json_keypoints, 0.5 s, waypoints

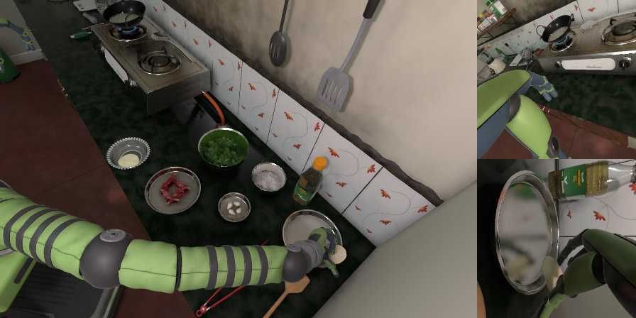R 113 -1152 39, -10 -74 -67, 99 -13 1, 51, tips 15 -5 144, 15 88 144, 7 34 73. L 517 -66 297, 0 0 -100, -100 0 0, 118, tips 15 27 141, 23 -110 144, 6 -110 144. Camera -156 -846 780, 62 2 -78, 12 -99 7
{"right": {"points": [124.8, -1063.2, 119.4, 78.2, -1146.8, 38.8, 148.3, -1156.3, 39.3], "thumb": [15.0, -4.9, 144.2], "index": [14.9, 88.3, 143.7], "middle": [6.5, 33.6, 73.4]}, "left": {"points": [516.8, -66.0, 417.4, 447.5, -65.7, 297.5, 585.6, -65.7, 297.3], "thumb": [15.1, 27.5, 140.9], "index": [23.2, -110.2, 143.8], "middle": [6.1, -110.3, 143.7]}}

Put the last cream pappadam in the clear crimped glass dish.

{"right": {"points": [146.9, -1004.7, 180.0, 108.5, -1087.1, 96.8, 164.0, -1093.7, 96.5], "thumb": [15.1, -2.7, 144.5], "index": [15.1, 85.0, 143.6], "middle": [6.5, 33.6, 73.3]}, "left": {"points": [516.5, -65.6, 417.5, 447.4, -65.5, 297.5, 585.5, -65.5, 297.4]}}
